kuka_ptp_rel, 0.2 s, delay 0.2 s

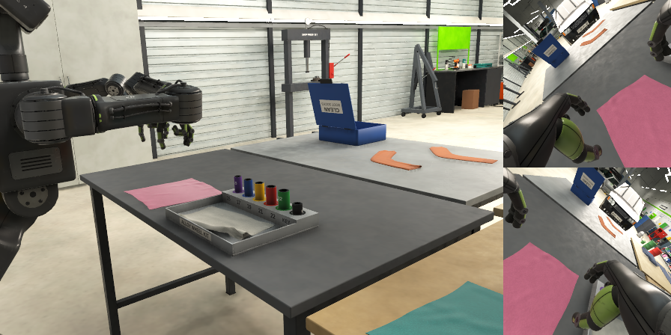R joints 90 3 -82 98 52 -101 91, 466 83 194, 1 0 -100, 100 -6 1, 66, tips 15 6 124, 23 87 125, 6 88 125, -10 40 66, -21 39 59. L joints 87 71 -79 119 66 -71 47, 482 290 193, 3 0 -100, -100 7 -3, 66, tips 14 -6 124, 23 -87 125, 6 -87 125, -10 -40 66, -21 -39 60. Torso joints 408. Base. Camera -140 -1215 439, 56 80 -23, 81 -58 -5

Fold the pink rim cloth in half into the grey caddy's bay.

R: PTP_REL {A1 -0.81, A2 0.20, A3 -0.67, A4 -0.03, A5 -0.83, A6 0.69, A7 0.11}
R: GRIP(66.2)
L: PTP_REL {A1 -0.94, A2 -0.09, A3 -0.39, A4 -0.01, A5 -1.10, A6 0.75, A7 0.67}
